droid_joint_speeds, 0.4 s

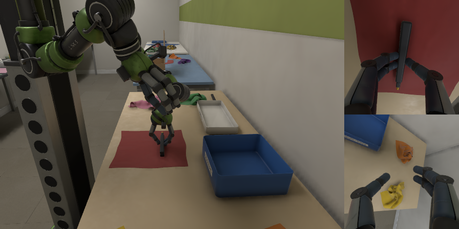R joints 24 -8 126 24 -114 29, 467 -332 334, 62 -17 -76, 46 -71 53, 49, tips 0 -34 145, 12 33 147, -12 33 147. L joints -29 12 53 26 -97 38, 374 7 31, 0 0 -100, -97 -24 0, 13, tips 0 15 145, 12 -14 146, -12 -15 146. Torso joints 828. Base. Camera 567 -796 524, -17 90 -40, 98 18 0

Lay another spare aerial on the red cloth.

[0.00, 0.00, 0.00, 0.00, 0.00, 0.00, 0.61, 0.000, 0.000, 0.000, 0.000, 0.000, 0.000, 0.000, 0.000, 0.000, 0.00, 0.02, -0.07, 0.00, 0.04, -0.02, 1.00, 0.000, 0.000, 0.000, 0.000, 0.000, 0.000, 0.000, 0.000, 0.000, 0.000, 0.000, 0.000, 0.000]
